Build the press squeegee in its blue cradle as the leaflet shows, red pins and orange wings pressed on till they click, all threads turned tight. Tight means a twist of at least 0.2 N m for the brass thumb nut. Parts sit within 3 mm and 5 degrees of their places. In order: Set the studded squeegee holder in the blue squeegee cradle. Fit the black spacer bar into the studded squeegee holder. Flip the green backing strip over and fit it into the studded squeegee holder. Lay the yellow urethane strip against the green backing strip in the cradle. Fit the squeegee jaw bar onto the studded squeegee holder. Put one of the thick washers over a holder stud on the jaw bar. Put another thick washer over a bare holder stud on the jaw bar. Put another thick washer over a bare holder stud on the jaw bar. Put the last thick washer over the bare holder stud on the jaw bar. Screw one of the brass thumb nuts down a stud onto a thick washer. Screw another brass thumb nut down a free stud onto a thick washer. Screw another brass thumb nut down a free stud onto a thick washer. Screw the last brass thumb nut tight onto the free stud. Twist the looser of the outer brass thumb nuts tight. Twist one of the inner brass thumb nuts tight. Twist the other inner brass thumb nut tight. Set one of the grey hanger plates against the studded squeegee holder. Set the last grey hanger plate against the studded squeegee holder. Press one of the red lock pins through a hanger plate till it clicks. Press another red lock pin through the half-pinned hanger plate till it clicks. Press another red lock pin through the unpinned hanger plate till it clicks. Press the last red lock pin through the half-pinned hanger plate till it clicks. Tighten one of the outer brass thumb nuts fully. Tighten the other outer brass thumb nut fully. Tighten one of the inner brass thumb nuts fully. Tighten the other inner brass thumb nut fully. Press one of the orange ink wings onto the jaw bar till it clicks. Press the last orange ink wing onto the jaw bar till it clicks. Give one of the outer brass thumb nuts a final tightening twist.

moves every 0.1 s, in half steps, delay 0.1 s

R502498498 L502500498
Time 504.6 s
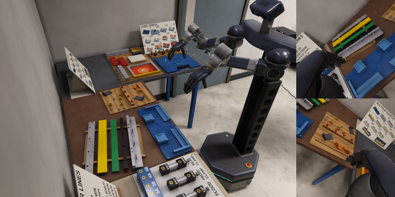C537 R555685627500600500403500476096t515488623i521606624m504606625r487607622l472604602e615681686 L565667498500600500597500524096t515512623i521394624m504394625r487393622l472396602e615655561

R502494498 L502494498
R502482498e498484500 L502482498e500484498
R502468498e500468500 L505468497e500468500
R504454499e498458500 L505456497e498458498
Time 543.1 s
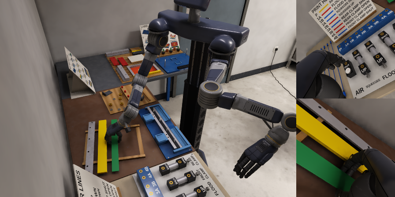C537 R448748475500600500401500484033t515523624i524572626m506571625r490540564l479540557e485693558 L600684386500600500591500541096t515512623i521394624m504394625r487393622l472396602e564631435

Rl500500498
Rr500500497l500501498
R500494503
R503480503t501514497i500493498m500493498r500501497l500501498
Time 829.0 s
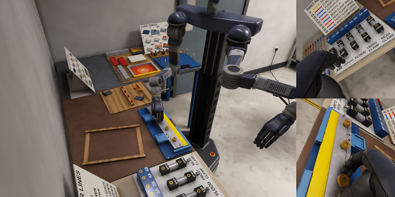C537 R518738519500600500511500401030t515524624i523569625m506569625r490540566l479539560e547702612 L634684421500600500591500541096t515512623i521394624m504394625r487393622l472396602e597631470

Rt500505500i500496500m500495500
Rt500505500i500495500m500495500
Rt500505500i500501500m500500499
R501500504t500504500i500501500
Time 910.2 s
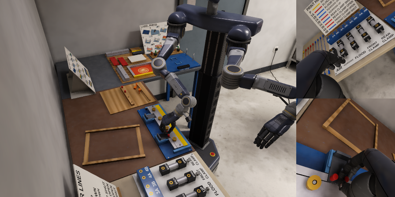C537 R529737484500600500401500486002t518542622i524555624m505564625r490543556l478542551e517662552 L634684421500600500591500542096t515512623i521394624m504394625r487393622l472396602e597631470

Rt498490502i500511501m501506500r500500504l501498505
Rt498490502i500510501r500499504l500499503
Rt498493502i500504501m501500501r500497504l501498506
Rm501496501r500498504
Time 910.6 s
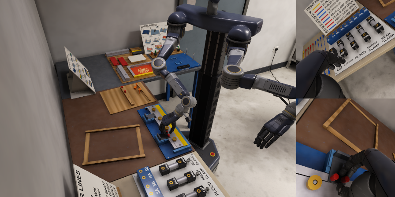C537 R529737484500600500401500486018t517533623i524564625m505569625r490543559l478540554e517662552 L634684421500600500591500542096t515512623i521394624m504394625r487393622l472396602e597631470

Rm500496500r500499505
Ri500499500l500500502
hold
Rr500500501
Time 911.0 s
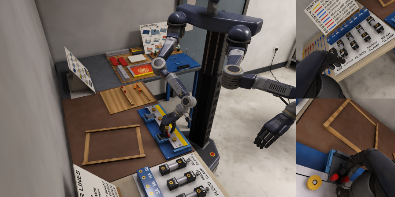C537 R529737484500600500401500486024t516528625i524566625m506566625r490540565l478539559e517662552 L634684421500600500591500541096t515512623i521394624m504394625r487393622l472396602e597631470

Rr500500501
R501492504
R501482504
R497476503
R494476506
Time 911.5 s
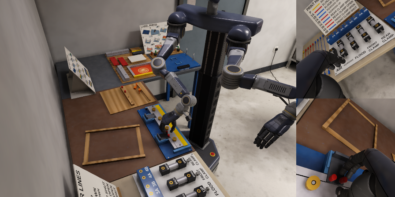C537 R529734484500600500401500486023t516528625i524566625m506566625r490540566l478539559e516661552 L634684421500600500591500541096t515512623i521394624m504394625r487393622l472396602e597631470

R495484507
R498492506
hold
hold
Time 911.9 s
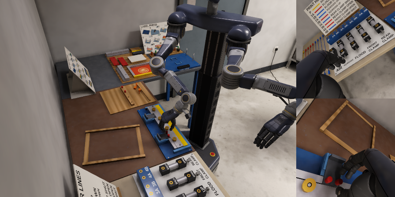C537 R528732485500600500401500486023t516528625i524566625m506566625r490540566l478539559e514660553 L634684421500600500591500541096t515512623i521394624m504394625r487393622l472396602e597631470

R499500504t499505500i500495500m500495500
hold
Rt500505500i500495500
Rt500505500i500494500m500495500
Rt500505500i500495500m500495500
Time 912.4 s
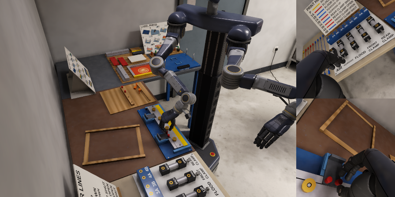C537 R528732485500600500401500486014t515532625i524562625m506562625r490540566l478539559e514660553 L634684421500600500591500541096t515512623i521394624m504394625r487393622l472396602e597631470

Rt500505500i500494500m500495500
Rt500505500i500494500m500495500
Rt500505500i500494500m500495500
Rt500505500m500495500
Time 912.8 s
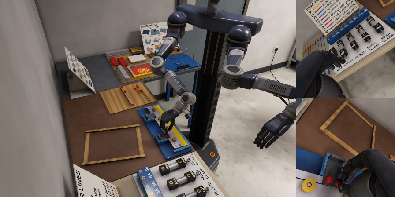C537 R528732485500600500401500486002t515538625i524555626m506556625r490540566l478539559e514660553 L634684421500600500591500541096t515512623i521394624m504394625r487393622l472396602e597631470

Rt501507497i499495498m500497498
Rt503525489i496487495m499489494r500500498l501500498
Rt506542474i494478489m498481488r500500497
Rt505535480i495481491m499484491r500500497l501501497
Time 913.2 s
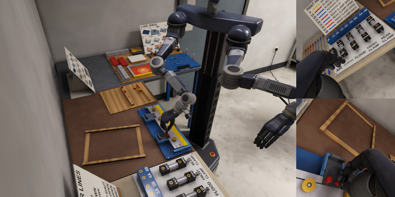C537 R528732485500600500401500486000t515544623i523551625m505551624r490540566l478539559e514660553 L634684421500600500591500541096t515512623i521394624m504394625r487393622l472396602e597631470

Rt504525487i497486493m500489494r500500497l501501497
Rt502514493i498490496m499494497r500500497
Rt500506496i499496498m500498499r500500497l500500498
Rt499496500i499502501m501502501r500500497l500500498
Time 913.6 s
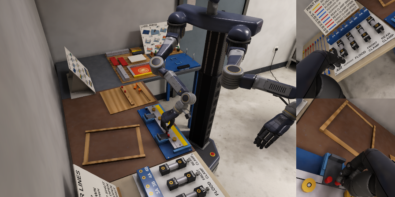C537 R528732485500600500401500486000t515550622i526547624m504549623r490540562l479540555e514660553 L634684421500600500591500541096t515512623i521394624m504394625r487393622l472396602e597631470

Rt499496500m500503501l500500498
R499504502m500502501r500501498l500501498
R499508502r500502499l500501500
R501510503t499498500i500499500m500502501r500501501l500500501
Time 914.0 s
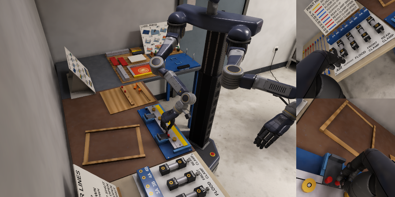C537 R528732484500600500401500486000t515546621i525550626m505550624r490540559l479540553e514661553 L634684421500600500591500541096t515512623i521394624m504394625r487393622l472396602e597631470

R503510503i500501500
R505512504i500501500l500499501
R503514503t502520490i497490495m499493496r500500501l500500501
R501514504t506538475i494480488m498484489
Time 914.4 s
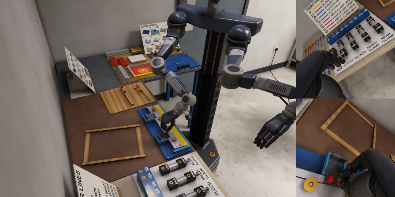C537 R529734484500600500401500486000t515545621i525549625m505549623r490541560l478540554e515661553 L634684422500600500591500541096t515512623i521394624m504394625r487393622l472396602e597631470

Rt509546464i492477484m499479485r500501498l500501499
Rt509540468i492479486l501501498
Rt508537470i493477485
Rm498481487r499501498l500501498
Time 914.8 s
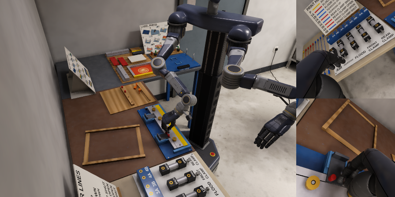C537 R529734484500600500401500486000t516556618i523547624m505546621r490542558l478541553e516662553 L634684421500600500591500542096t515512623i521394624m504394625r487393622l472396602e597631470

R498506506t508534471m498488493r499501498
R498500506
R498494506m499488492
R496490505t508534471e495490496
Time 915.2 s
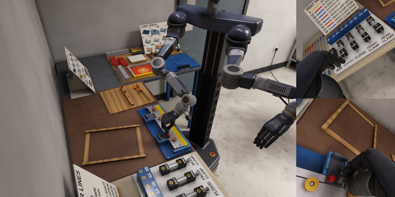C537 R529734484500600500401500486000t516557617i523546623m505540618r490543556l478542551e516662553 L634684421500600500591500541096t515512623i521394624m504394625r487393622l472396602e597631470

R497482503t507532475i493479488m499489493r500500499l500500499
R499476504t508532473i493478487m499489492
R501476504t508534471i492477486m499488491
R501484504t507532474i493478487m499489492l501500500
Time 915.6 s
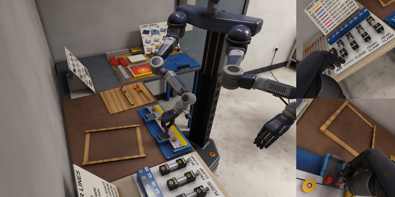C537 R528731484500600500401500486000t515557618i523547624m505540618r490543556l478542551e514660553 L634684421500600500591500541096t515512623i521394624m504394625r487393622l472396602e597631470

Rt508533472i493478486
Rt508533473
hold
Rt506529478i495482488m498492493r500501498l500501499
Rt504523484i497490493m498493494
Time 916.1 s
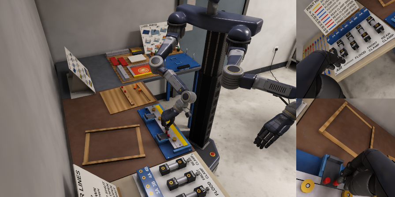C537 R528729485500600500401500486000t515558618i523546623m505540618r490543556l478542551e513659553 L634684421500600500591500542096t515512623i521394624m504394625r487393622l472396602e597631470

Rt510523486i502503499m499501500r500500499
Rt523527482i509538504m501534513r500494516l501496504
Rt533530476i509571494m500579509r498510552l501497529
Rt534528471i507582476m498598489r493560564l492527553
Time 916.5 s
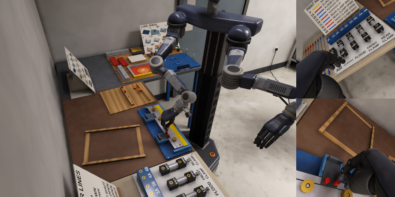C537 R528729485500600500401500486000t518566615i526558625m503547621r490541557l478542550e513659553 L634684421500600500591500541096t515512623i521394624m504394625r487393622l472396602e597631470

Rt528522470m501580470r492606527l480573538
Rt511515478i498526481m500537478r494592492l479580508
Rt503510485i495506495l486552486
Rt500502498i492489510m500492507r500509492l497514492
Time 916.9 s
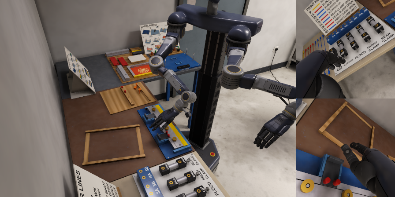C537 R528729485500600500401500486032t556598581i533639602m503650606r482632610l461601601e513659553 L634684421500600500591500541096t515512623i521394624m504394625r487393622l472396602e597631470

Rt501487509i488459525m500450520r502473516l501493505
Rt492471514i490430525m501408499r505422514l508458514
Rt479458508i493426512m502410466r507404476l516428492
Rt470457497i498447499m503446450r506431449l516435464
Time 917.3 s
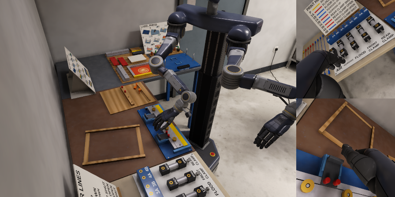C537 R528729485500600500401500486000t553589586i520602625m503598626r484609618l461603600e513659553 L634684421500600500591500541096t515512623i521394624m504394625r487393622l472396602e597631470

Rt477471493i500474496r503473458l519467460
Rt486482496l507494475
Rt496496496i500497499m501499496r500500494l501499491
R499500502t498497497i500498499l500500496
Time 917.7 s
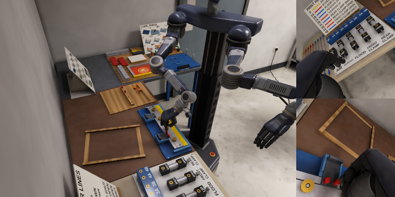C537 R528729485500600500401500486000t524547583i517551626m506544576r490539571l478539564e513659553 L634684421500600500591500541096t515512623i521394624m504394625r487393622l472396602e597631470

R501506504t498499498i500498499
R501512504t498498499
R501512504i500499500
R501510504
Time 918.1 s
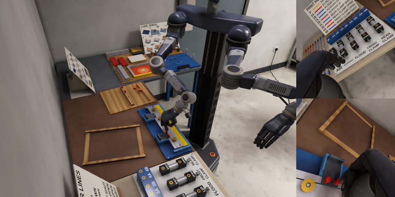C537 R528731485500600500401500486000t521545581i517548624m507544575r490540567l478539560e514660553 L634684421500600500591500541096t515512623i521394624m504394625r487393622l472396602e597631470

R501506504
hold
hold
R497502503
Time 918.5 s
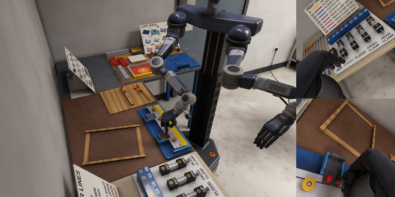C537 R528732485500600500401500486000t521544580i517548625m507544575r490540567l478539560e514661553 L634684421500600500591500541096t515512623i521394624m504394625r487393622l472396602e597631470

R497504503
R497506503
R501508504
R502512505
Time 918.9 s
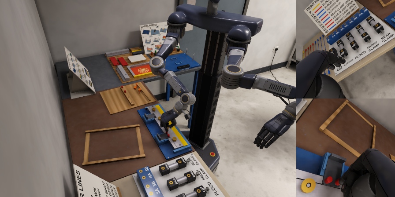C537 R528733485500600500401500486000t521544580i518546624m507544575r490540567l478539560e514661553 L634684421500600500591500541096t515512623i521394624m504394625r487393622l472396602e597631470

R502514505
Ri499505502
Ri498507502
Ri498508503
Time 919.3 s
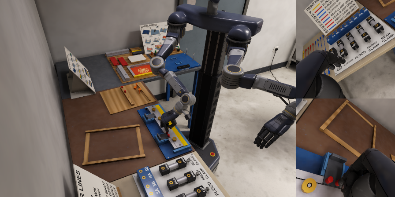C537 R528734485500600499401500486000t521544580i518543623m507544575r490540567l478539560e514661553 L634684421500600500591500542096t515512623i521394624m504394625r487393622l472396602e597631470

R502512507i498507502
Ri498509503
R499516508i498510503
R497520509
R494522511i498509503
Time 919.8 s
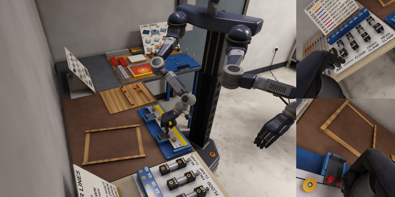C537 R528734484500600499401500486000t521543580i518543623m507544575r490540567l478539560e514661553 L634684422500600500591500541096t515512623i521394624m504394625r487393622l472396602e597631470

R494526511i498509503
R496526511i498511504
Ri497514505
Ri497516506
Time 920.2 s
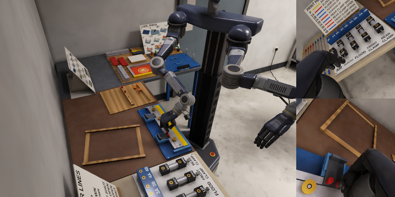C537 R527734484500600498401500486000t521543581i519538621m507544575r490540567l478539560e514662554 L634684422500600500591500542096t515512623i521394624m504394625r487393622l472396602e597631470

Ri497518506
Ri496519506
R495522513i496520506
R490522516i496520506
R487522519i496522506
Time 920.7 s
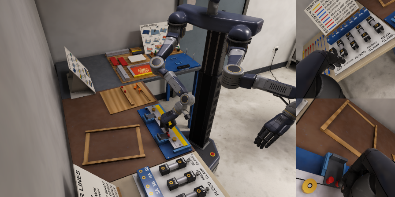C537 R527734484501600498401500485000t521543581i519540621m507544575r490540567l478539560e514662554 L634684422500600500591500541096t515512623i521394624m504394625r487393622l472396602e597631470

R487522519i496523506
Ri496523506
Ri496522504
Ri498510502
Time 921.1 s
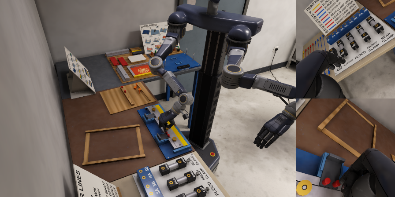C537 R525736487501600500401501486000t521544580i516554626m507544575r490540567l478539560e512663555 L634684422500600500591500541096t515512623i521394624m504394625r487393622l472396602e597631470

R501498503i501492498
Ri502487497
Ri502487497
R499490504
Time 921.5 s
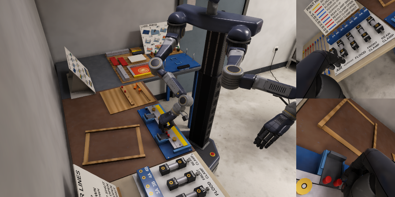C537 R525737487500600500401500486000t521544580i516554626m507544575r490540567l478539560e513663555 L634684421500600500591500541096t515512623i521394624m504394625r487393622l472396602e597631470

R499476504i500498500e491484495
R499466502i501497499
R499464502
R501474504
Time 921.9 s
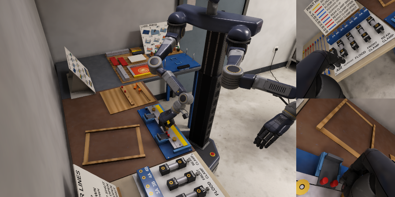C537 R525733487500600500401500486000t521544580i517548624m507544575r490540567l478539560e511661554 L634684421500600500591500541096t515512623i521394624m504394625r487393622l472396602e597631470

R501488503
hold
hold
hold
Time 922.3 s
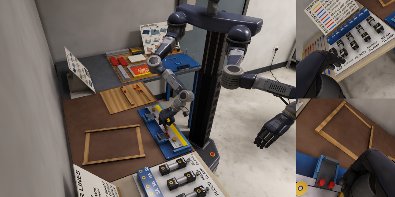C537 R525730487500600500401500486000t521544580i518546624m507544575r490540567l478539560e510659554 L634684421500600500591500541096t515512623i521394624m504394625r487393622l472396602e597631470

hold
Ri499502501
Rt500502505i499510503m499500504
Rt498492529i499523505m499502520
Rt496468543i502542503m498523542
Rt495450536i504548498m500555545l501500499
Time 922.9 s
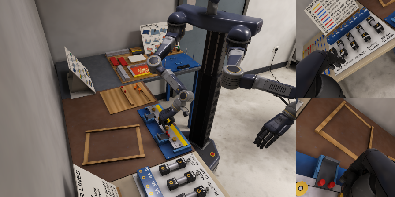C537 R525730487500600500401500486000t521545589i517556627m506543581r490540567l478539560e510659554 L634684421500600500591500541096t515512623i521394624m504394625r487393622l472396602e597631470

Rt496452515i505535496m501553529
Rt498474501i505519496m502536508
Rt499488498i503508498m501518500
Rt500495499
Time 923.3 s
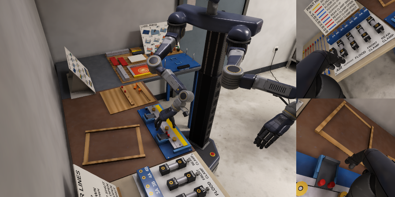C537 R525730487500600500401500486087t516496625i521601626m506594626r490540567l478539559e510659554 L634684421500600500591500541096t515512623i521394624m504394625r487393622l472396602e597631470

Ri501504499
hold
hold
R483498517500504500500t500508501i500496501m500496499
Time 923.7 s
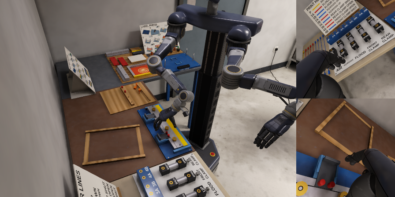C537 R525730487500600500401500486096t515488623i524605625m506606626r490540567l479539559e510659554 L634684421500600500591500541096t515512623i521394624m504394625r487393622l472396602e597631470

R463496533500508500500t500516502i500488501m500488500
R442496549500510500500t500515501i500489500m500489500
R428498564500514500500t500512500m500488500e443502552
R417498577500518500500t500510500i500492499m500489500e437500564
